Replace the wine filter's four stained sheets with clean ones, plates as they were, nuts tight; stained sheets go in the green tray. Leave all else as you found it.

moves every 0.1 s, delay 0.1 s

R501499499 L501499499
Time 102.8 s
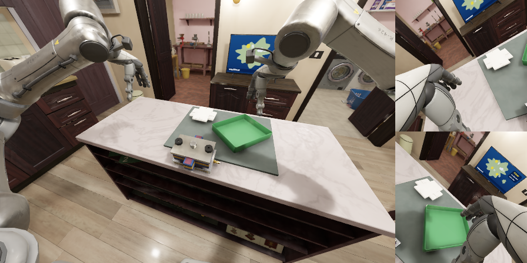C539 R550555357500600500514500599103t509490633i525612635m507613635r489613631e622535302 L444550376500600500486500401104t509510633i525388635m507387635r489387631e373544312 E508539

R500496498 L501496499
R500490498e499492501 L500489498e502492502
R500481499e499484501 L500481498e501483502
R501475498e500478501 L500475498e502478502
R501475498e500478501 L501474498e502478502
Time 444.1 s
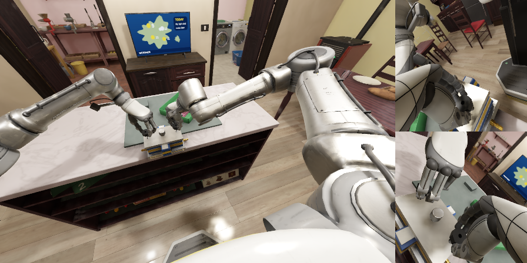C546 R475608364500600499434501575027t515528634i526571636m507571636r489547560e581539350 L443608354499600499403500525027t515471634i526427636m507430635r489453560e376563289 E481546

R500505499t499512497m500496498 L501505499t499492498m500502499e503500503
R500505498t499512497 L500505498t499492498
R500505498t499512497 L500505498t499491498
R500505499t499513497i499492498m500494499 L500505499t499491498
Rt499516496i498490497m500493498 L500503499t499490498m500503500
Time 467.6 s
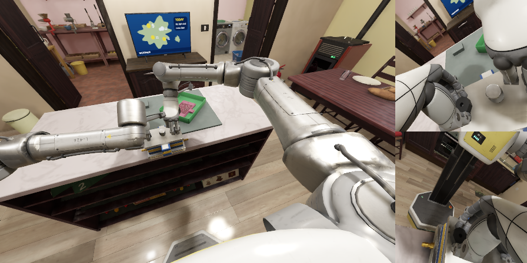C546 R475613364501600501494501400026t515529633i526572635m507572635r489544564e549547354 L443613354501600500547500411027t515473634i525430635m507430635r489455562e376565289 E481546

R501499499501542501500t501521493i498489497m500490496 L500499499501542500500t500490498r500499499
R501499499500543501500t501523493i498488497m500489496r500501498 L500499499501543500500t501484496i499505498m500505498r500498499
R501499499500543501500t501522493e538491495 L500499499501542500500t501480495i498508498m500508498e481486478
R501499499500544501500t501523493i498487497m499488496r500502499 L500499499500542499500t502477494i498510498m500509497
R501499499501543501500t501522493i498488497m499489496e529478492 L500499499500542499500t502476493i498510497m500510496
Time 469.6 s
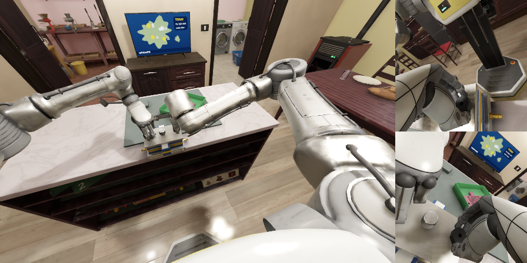C546 R475611364499600500483500599026t515529634i526572635m507572635r489547560e570547353 L442612354501600501431500572026t515470634i526428636m506429635r489453560e385553298 E481546

R500500499501511499500t500500501i499500500m500501500 Lt500501500i500499500m500499500
R501499498501501499500t500501500i500501500 L500499499500501501500
R500499499500497500500t500500499i500501500m500501500 L500499500500497501500t500501500i499500500
R500500499500494500500t500499499i500501500m500501500 L501499500500495500500t500501500i499500500m500500499
R501500499500490500500t500497500i500503500m500503500 L501499499500491500500t499503500i500498500m500498500
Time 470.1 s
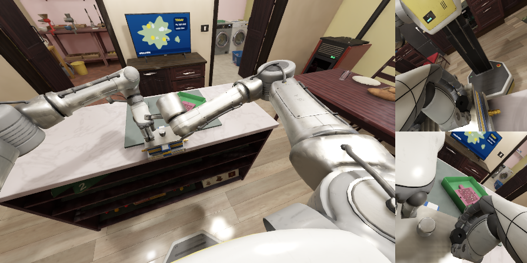C546 R475614364500600501497499600030t515527634i526573635m507573635r489547560e563549354 L442614354500600500441500581031t515472634i526425636m506426635r489453560e390555301 E481546

R500500499500474500500t499494500i500507500m500508500r500499503 L500500499500474500500t499506500i500495499m500494500r500501503
R500499499500457500500m500508500r500499506 L500499499500457500500i500494499r500503506e468500476
R501498499500448500500m500504500r500499506 L500499498500448499500t499504500i500497500r500503507
R501498498500446500500r500499506e538488489 L500498497501447499500r500502507e462494465
R501498499500445500500r500498504 L499498498501447499500
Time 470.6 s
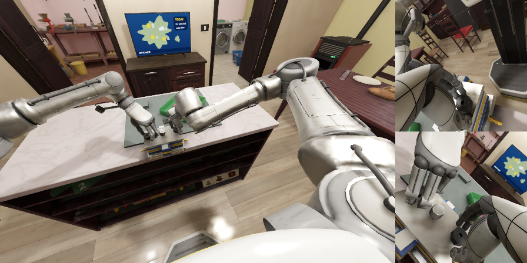C546 R475613364501600501438500578043t514521634i526580635m507581635r489545567e577546351 L443613354500600500405500530043t514478634i526419635m506420635r489456567e378554292 E481546

R501499499499446500500r500498503e513488494 L499499499500448499500r500500503e472483468
R500498500499454501500r500499502e496460496 L500499499500455498500
R500498500499463502500 L500499499501463499500
R500496502500468501500 L500500497501467499500
R499498500500466500500e488506505 L500499497501466499500e492507487
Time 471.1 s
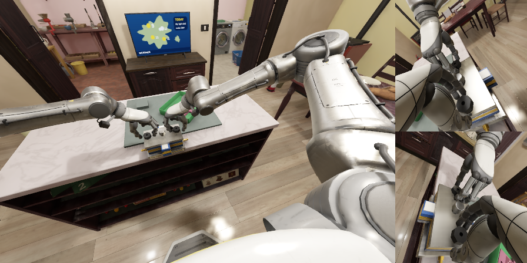C546 R476613364501600501400501506043t514521634i526581635m507581635r489543571e581530348 L442613354499600500413499451043t514479634i526420635m506420635r489457571e365545278 E481546

R499498499500464500500e494540509 L501500498501464500500
R501499498499461500500 L502500499501462500500
R501499499499455499500 L503499499501456500500
R500499498499449499500 L501499499500450499500
R499499498499447499500 L500500499501447500500
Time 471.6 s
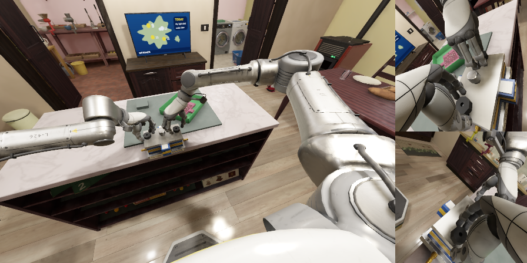C546 R475613365500600502421501439043t514521634i526581635m507581635r489543571e575541351 L442612354500600500466500406043t514479634i526420635m506420635r489457571e362552275 E481546

R500499498499446499500e445514507 L500500499500447500500
R501499499500446498500 L501499499500447501500
R501499499501448498500i500499500m500499500e444500501 L501499499500449501500t500499500i500501500m501501500
R501499499500466498500t501504500i500495500m500495500 L501499498500467502500t501496500i500505500m501505500
Rt501507501 Lm500505500
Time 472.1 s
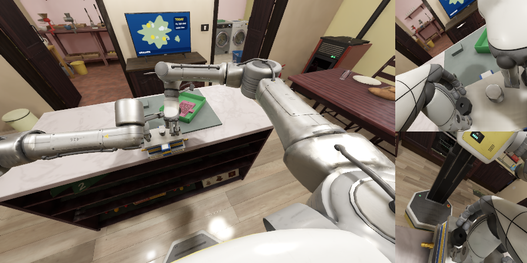C546 R475613364499600500502500400043t514521634i526580635m507580635r489543571e551548354 L443613354502600501554500416042t514478634i526420635m507420635r489457571e375563288 E481546

R501499499501499498500t501509501i500495500m500495500 L501499499500500501500t501496500i500505500m500505500
R501499499501502499500t501503500i500495500m500495500 Lt501497500i500505500m500505500
Ri500498500m500498500 Li500502500m500501500
Rt501508498i499497499m499497499r500500499 Lt501484496i499506498m499506497r500500498
Rt502519495i498493498m499493497r500500497 Lt503470490i498513496m499512495r500500497
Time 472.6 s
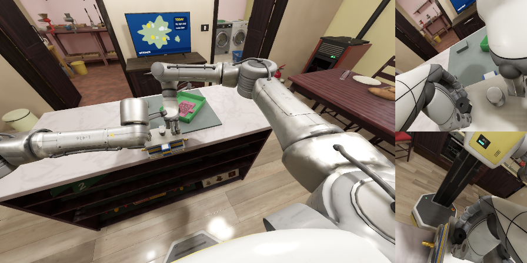C546 R475613364500600500505500400030t515527634i526573635m507574635r489543571e547547354 L443613354501600501557500418031t514474634i526428635m507427635r489457571e378564291 E481546

Rt502523493i498491497m499491496 Lt504464486i498515495m499515494r500500497
R500499499500501500500t502522493i499490497m500491496r500500497 L500498499500501501500t504464486i498515495m500514494r500500497
R500499498500503500500t502524492i499489497m500490496r500500497 L500498499500503501500t504463486i498516495m500516494r500500497
R501499498500507500500t502526491i499487496m500489496r500500497 L500498500500507500500t503466487i498515495m500515494r500500497
R501499498501520500500t502526491r500500497 L499499500500520500500t502471490i498512496m500513495r500499497e487493488
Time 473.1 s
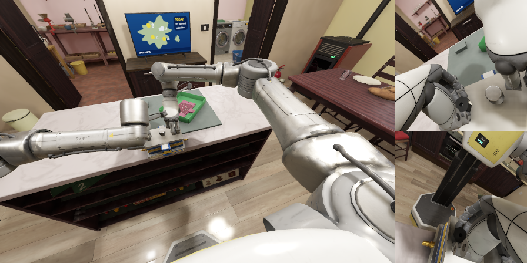C546 R475613364500600500502500400026t515530634i526572635m506572634r489543566e547547354 L443613354500600501554500416026t515471634i526431634m507429634r489456566e377563290 E481546

R501499498501534500500t502528490i498487496m500488496r500501497 L499499500500533500500t502476493i498509498m500510497r500499497
R501499498500541501500t502526491i498488497m500489496r500501497e535495500 L500499499501540500500t501481495i499506499m500507498r500499497
R501499499500543501500t501525492i498489497m500490497 L499499499501543500500t501484496i499505499m500506498
R501499499500543501500t501523493i498490498m500491497r500501498 L499499499500543500500t500488497i499504499m500505499r500499498
R501499499500543501500t501521493i498491497m500492497e535486494 L499499500500543499500t500489498i499503499m500504499
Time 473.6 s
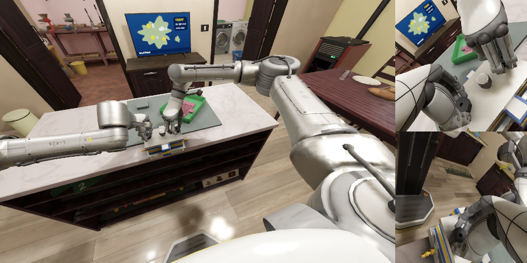C546 R475613364501600501442502418026t515530634i526572635m507572634r489544562e563545354 L443613354500600500494500400027t515472634i526430635m507429635r489455561e367559280 E481546

R501499499500544502500t500519495i498491498m500493498r500501499 L499499500501543499500t500487497i499505498m500505498r499498499
R501499499501543501500t500517495i498492498r499502499 L498499500501542499500t501482495i499506498m499507497
R501499500501540501500t500517495e517473492 L499499500501539499500t501481495i499507498
R501500500501537501500t500517495 L498499500500536500500t501479494i499509498m500509497
R501499499500535501500t500517495i499491498e512487494 L498499501500535500500t501477493i499510497m500510496
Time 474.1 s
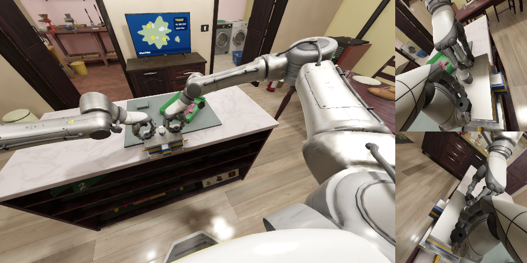C546 R475613365501600501402502480026t515530634i526573635m507573635r489547560e578534350 L443613354500600501429501430027t515472634i525429635m506429635r488453560e362549275 E481546

R500499499500535501500t500517495m499492497e514514498 L499499502500535500500t501478493m500511496
R500500499501536501500t500517495 L499499502500535500500t501479494
R500500499501539501500t500517495 L499499501500538500500t501480494
R500499499501542501500t499517495 L499498501500542500500t501480494
R500499500501543501500t499517495 L500499501500543500500t500481494i498510497m500510496
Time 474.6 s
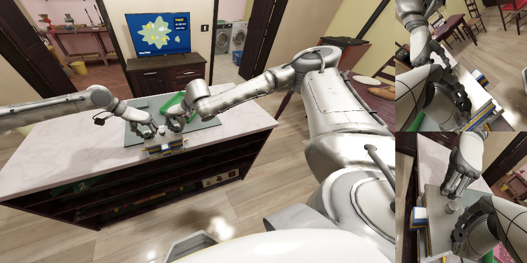C546 R475613364501600500411501545026t515530634i526573635m506573635r488547560e584539349 L442613354500600500401500488026t515471634i526429635m507428635r488453560e367547282 E481546

R500499500501543501500t499518495e479518508 L500499501501543500500t500482495e529511532
R500499500501543500500t499518495 L500498501501543500500t500482495i498509498
R500499500501543500500t499518494 L500498501500543501500t500483495m499510497
R500499500501543500500t499518494e459505509 L500499501500542501500t500483495e538503531
R500499500501540499500t499513496i499493498m500495498e459496508 L501499501500540501500t500488497i499508498m500508497
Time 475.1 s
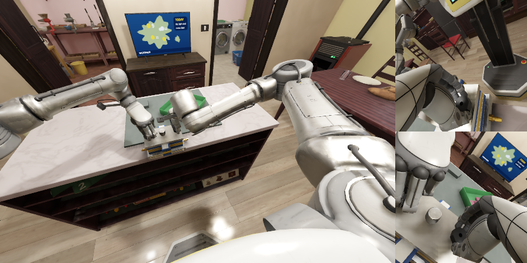C546 R475613364499600500468500595026t515530634i526573635m506572635r488547560e574548352 L442613354501600501421500561027t515470633i526428635m507427635r488453560e381553295 E481546

R500499500501527499500t500505499i500498499m500498499 L501498501500527501500t500496499i500503499m500503499
Rt500500501i500501500m500501500 L501499500500512501500t500501500i500500499m501500500
R501499499500501499500t500501500 L501499500500501501500i499500500
R501499499500497499500t500501500i500502500m500501500 L501499500501497500500t500501500i499500500m500500499
R501500499500495499500t500500499m500501500 L500499500501495500500t500501500i500499500m500499500
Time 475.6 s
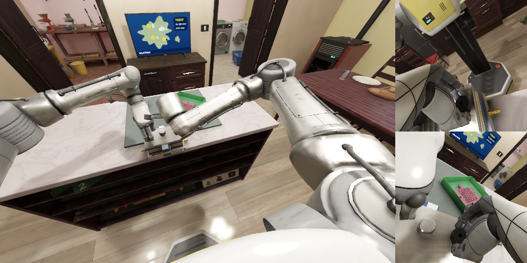C546 R475613364500600501498499600029t515528634i526574635m506574635r488547560e563548354 L442613354500600500443500582030t515472634i526426635m507425635r488453560e391553302 E481546

R501500500500490499500t500498499i500503500m500503500 L500499499500490500500t499503500i500498500m500498500
R501500500500474500500t499493499i500506500m500506500r500498503e524496496 L501500499500474500500t499506500i500494500m500494500r500502503
R501499499500457500500t499492500r501497507 L501500499500457500500t499506500i499493500m499494500r500501505e469499477
R501498498500447500500t499495500r501497507 L500499498500448499500i499496500m499497500r501501506
R501498498500446500500t500499501r500499506 L500497498500446499500i499500500r501501506
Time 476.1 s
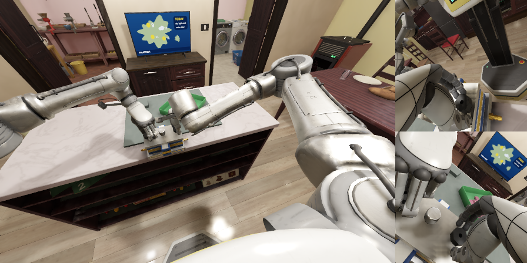C546 R475613364501600501454500589043t514521633i526580635m507580635r489544565e572545352 L443613354499600500412499548043t514478634i526419635m507419635r488454564e382552296 E481546

R501499498499446500500r500500504e526481491 L499499498500446499500i500501500m500501500r500501505e467488467
R500499499499447500500r500500503 L499500499501448499500r500502504
R500498500499455501500e494461496 L500499499501456499500
R500498501499463502500 L500499498501464498500
R500497502500468501500 L500499498501468499500
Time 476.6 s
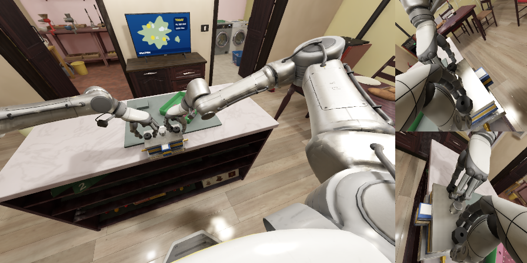C546 R476614364502600501402501519043t514521634i526580635m506580635r489544571e582533348 L442613354499600500408499462043t514479634i526420635m507420635r489457571e367545280 E481546

R499498501500468500500e486500504 L501500498501468500500
R499498498500465500500e495536509 L501500498501465500500e494515491
R501499497499462500500e494548510 L502500498501463499500
R501499498499457499500 L502500499501458499500
R500499498499451499500 L501499499500451500500
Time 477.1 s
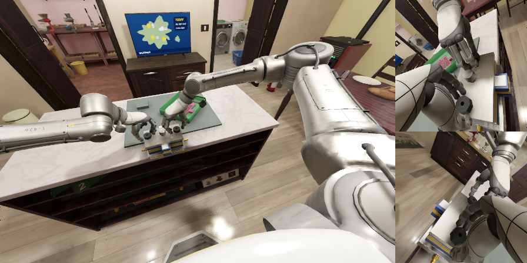C546 R475613365500600501410501457043t514521634i526581635m506580635r489544571e577536350 L442613354500600500448500415043t514479634i526420635m507420635r489457571e362547275 E481546

R500499498500447499500 L500499499500447500500
R500500499500445499500e446517507 L501499499501446500500e525518530
R501500499500446498500 L501499499500447501500
R501499499500446498500t500501500e442502501 L501499499500447501500
R501499499500462498500t501505500i499497501m500497501 L501499499500463502500t500497501i500504500m500504500
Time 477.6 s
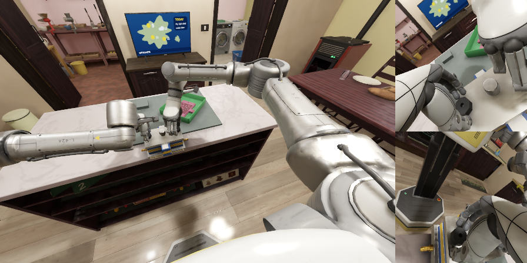C546 R475613364499600501483501401043t514521634i526581635m506580635r489544571e557547354 L442613354502600501539500408043t514479634i526420635m507420635r489457571e371558285 E481546

Ri499493501m500493501 L501499498t501494501i500505500m500505500
Rt501505500i500495500m500495500 Lt501496500i500505500m500505500
R501499498501502499500t501504500i500494500m500495500 L501499498499502501500t500499500i500505500m500505500
Rt501504500m500496500 Lt500498500i500502500m500502500
Rt500502499i500498499m500499499 Lt501486497i499505499m500505498r500499499
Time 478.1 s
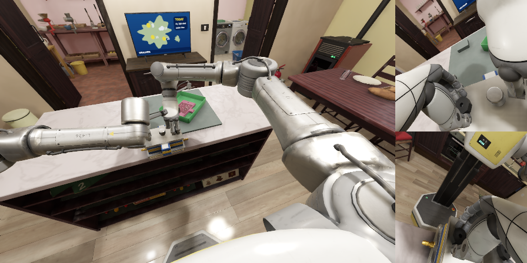C546 R475612364500600501505501400030t515527634i526573636m506573636r489544571e547546354 L443612354501600501558500419033t514475634i526427635m507427635r489457571e378560292 E481546

Rt501517495i499492497m500493496r500500498 Lt503470490i498512496m500512495r500500497
Rt503529490i498486495m500487494r500500497 Lt504461485i498517494m499516493r500500497
Rt503530489i498485496m500486495r500500497 Lt503470489i499512496m499512495r500500497
R501498499500502500500t503530489i498484495r500500497 L499499500500502500500t503471490i499511497r500500497
R501498499500506500500t503529490i498485496r500500497 L499498500501505500500t502473491i498509497m500511496r500500497
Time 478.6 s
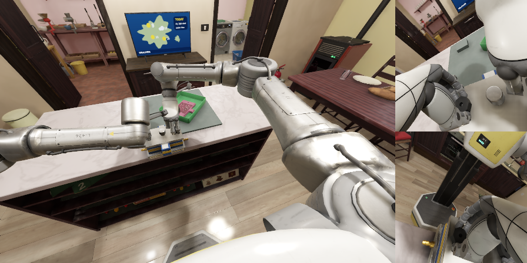C546 R475612364500600501505501400025t515530633i526572635m507571634r489544568e547546354 L443612354500600500558500418026t515471634i526430634m506429634r489456567e378560291 E481546

R501499499500517500500t502527491i498486496m499488496r500500497e512497500 L499499500501517500500t502475492i498508498m500509497r500499497
R501499499500531500500t502523493i498489497m499490497r500501497 L499499500500531500500t501479494i499506499m500508498r500499497
R501499499500540501500t501519494i498491497m500492497r500501497 L499499500500540500500t501481495i500505499m500506498r500499497
R501499499500543501500t501515496i499493498m500494498r500501497e540495498 L499499500501543500500t501483496i500505499m500506498e475490473
R501499499500544501500t500513497i499494499m500495499 L499499500501543500500t500485496i499504499m500505498r500499498
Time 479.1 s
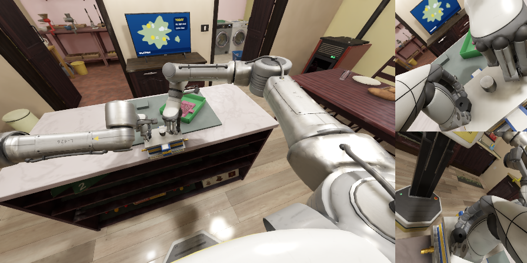C546 R475613364501600501459501409026t515529634i525572635m507571635r489545563e557546354 L443613354500600500514500401027t515472634i525430635m506429634r489455562e370559284 E481546

R501499499500544501500t500513497m500495498r500501498e536484494 L499499500501543500500t500485496i499503499m500504498
R501499500500543501500t500513497i499493498 L499499500501543499500t500485496r500498499
R501499500501543501500t500513497r500502499 L499499500501543499500t500483496i500505499m500505499
R501499500501541501500t500513497m500494498 L499499501500540499500t501479494i499508498m500508497
R501499500501537502500t500515496i499492498m500493498e510470492 L499499501500536500500t501477493i499509498m500510497
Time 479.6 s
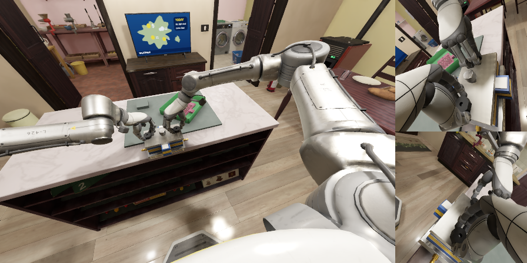C546 R475613365502600501407502464026t515529634i526572635m507572635r489547560e575536351 L443613354500600500441500419027t515471634i526429635m506428635r489453560e363549275 E481546

R501499500501534501500t501517496i498491498e507475493 L499499502501533500500t501478493
R501499498500533501500t501518495i498489497m499491497e513504497 L499499502501533500500t501479494m500509497
R501499498500533501500t501517495e520530500 L499499502500533500500t500480494
R501500499500535502500t500515496i499490498 L500499502500535500500t500482495i498508498
R500499499501539502500t500514496m500492497 L500499501500539500500t500483495m500508497
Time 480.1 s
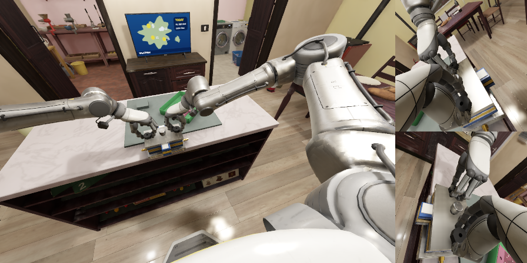C546 R475613365502600500403502525026t515530634i526573635m506572635r489547560e582532348 L442613354500600500405500467026t515470634i526428635m507428635r489453560e366542279 E481546

R500499499501542501500t500514497m500492498 L500498501500542500500t500483495
R500499499501544501500t500513497i498491498m500493498 L500499501500543500500t500484496i499508498
R500499499501544501500t500512497m500494498e474515508 L501499501500543500500t500484496e531511531
R500499499501543500500t500511497i499493498m500495498 L501499501500543501500t500484496
R500499499501543500500t500509498i499494499m500496499 L501498501500543501500t500484496
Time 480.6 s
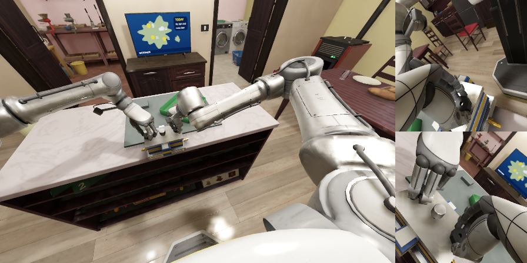C546 R475613364500600500447500585026t515529634i526572636m506571635r489547560e579545351 L442613354501600501409501541027t515470634i526428635m507427635r489453560e376550291 E481546

R500499499501543500500t500509498i499495499e459506509 L501498501500543501500t500485496e537502528
R500499499501534500500t500505499i499497499m500498499 L501499500500534501500t500492498i499504499m500505499
R500499499501519499500t500501500i500500499m500500499 L501499500500519501500t500501500i500501500m500501500
R500499499500506499500t500501500i500501500m500501500 Li500499500m500500499
R500499499500499500500t500500499i500501500m500501500 L501499500501499500500t500501500m500500499
